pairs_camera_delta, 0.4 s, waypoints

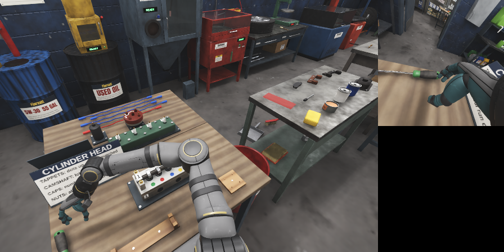R -384 320 630, 7 91 41, -100 9 -4, 46, tips 13 10 104, 20 69 105, 5 69 105. Base. Camera 753, 0 -76 -65

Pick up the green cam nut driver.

position x=-63 y=+54 z=-11 rotation rx=-3.3 ry=-21.7 rz=-17.1 grip=+1 thumb thumb_x=+0 thumb_y=+0 thumb_z=+0 index index_x=+0 index_y=+0 index_z=+0 middle middle_x=+0 middle_y=+0 middle_z=+0 | base forward=+0 left=+0 turn_left=+0.0
